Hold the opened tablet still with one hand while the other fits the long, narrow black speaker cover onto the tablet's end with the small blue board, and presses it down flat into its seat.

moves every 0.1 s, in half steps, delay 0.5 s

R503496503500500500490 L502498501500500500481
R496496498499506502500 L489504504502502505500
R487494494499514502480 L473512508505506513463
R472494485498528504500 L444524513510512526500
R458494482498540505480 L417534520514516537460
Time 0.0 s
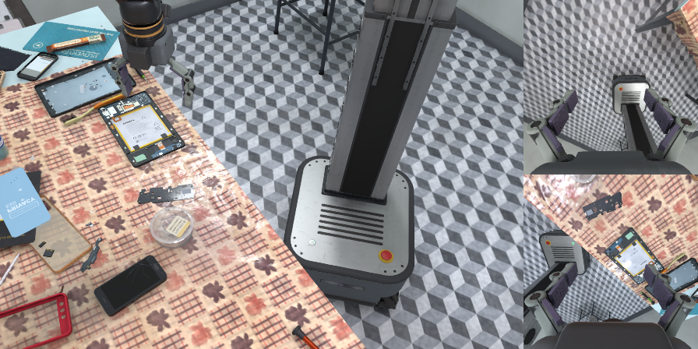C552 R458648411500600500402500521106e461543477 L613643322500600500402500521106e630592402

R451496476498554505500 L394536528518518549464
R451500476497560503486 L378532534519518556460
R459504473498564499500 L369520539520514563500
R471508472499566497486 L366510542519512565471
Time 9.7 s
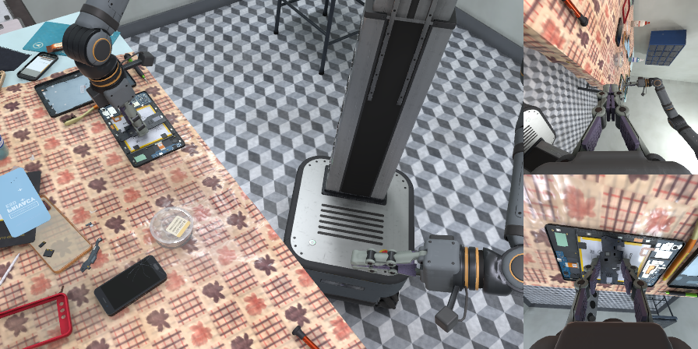C552 R438684430516598513437500578037e467583479 L547668338409533525468406508000e621610392

hold
R502498501
R502502501
R502508501
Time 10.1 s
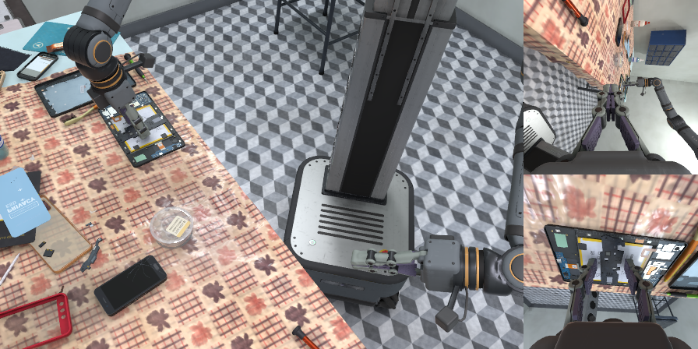C552 R438685430516598513437500578061e467584479 L547668338409533525468406508000e621610392

R502512501
R501512503
R502510501499500502500
hold
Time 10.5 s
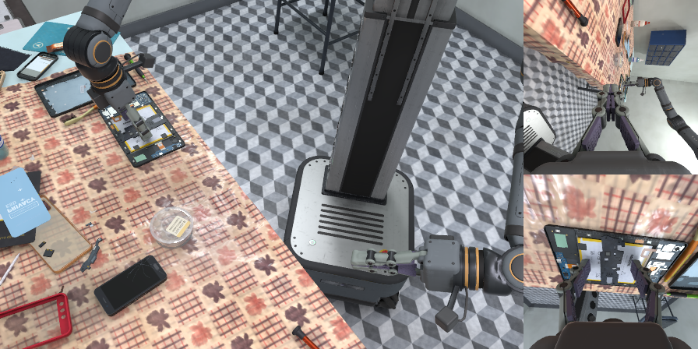C552 R438685430516598513437500578070e467584478 L547668338409533525468406508000e621610392

R501508503500500500497
hold
hold
hold
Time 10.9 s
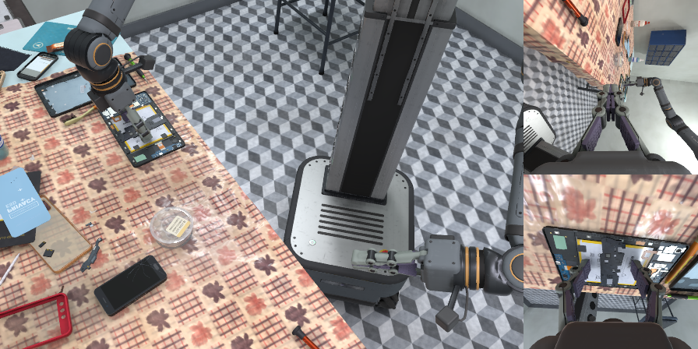C552 R438686429516598513437500578072e468587478 L548668338409533525468406508000e621610392

hold
hold
R515508491
R530508481
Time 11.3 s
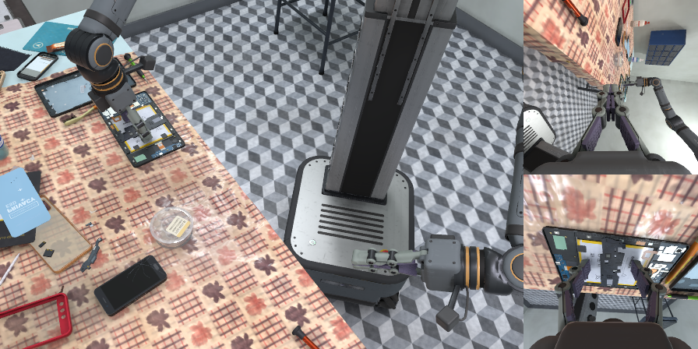C552 R438686429516598513437500578072e468587478 L548668338409533525468406508000e620610392

R555508463
R577508449
R593508438
R597510433
R599510428
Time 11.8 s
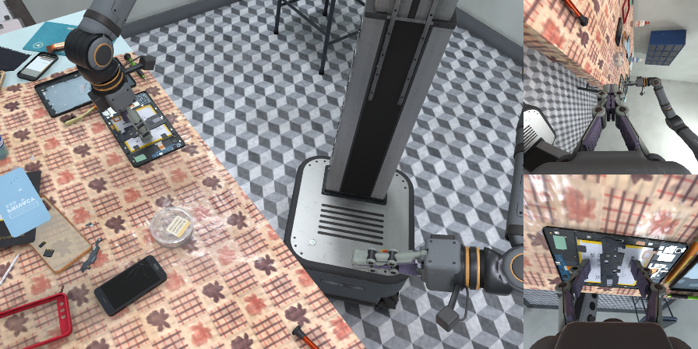C552 R438686429515598514437499577072e468587478 L548668338409533525468406508000e620610392

R597508423
R591508418
R585508411
R579508404
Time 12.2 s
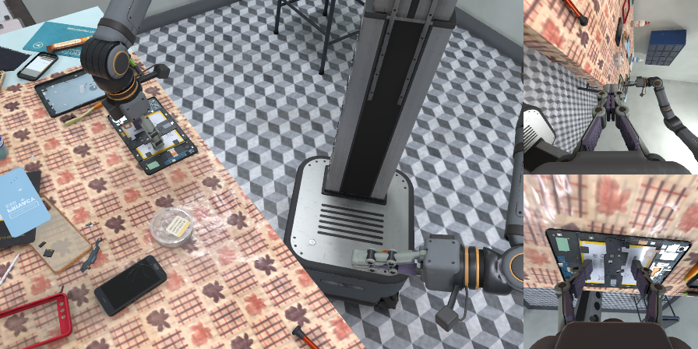C552 R449686421515598514437498577071e472593477 L548668338409533525468406508000e621610392

R577508400
R574506397
R573508399
R573506399
